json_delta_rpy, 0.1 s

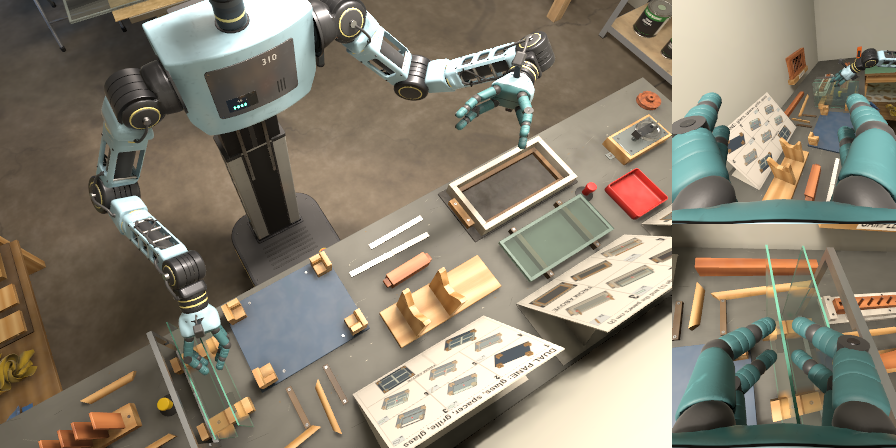R 534 -360 213, 75 -22 -62, -16 -98 15, 14, tips 19 -15 131, 19 15 131, -19 15 131, -19 -15 131. L 467 361 495, 47 -88 -7, -87 -44 -23, 112, tips 19 66 131, 19 -66 131, -19 -66 131, -19 66 131. Base. Camera 789 -185 1210, -37 21 -90, 50 87 0

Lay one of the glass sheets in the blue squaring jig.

{"right": {"position": {"x": 0.6, "y": -0.8, "z": -4.6}, "grip": 0.12}}
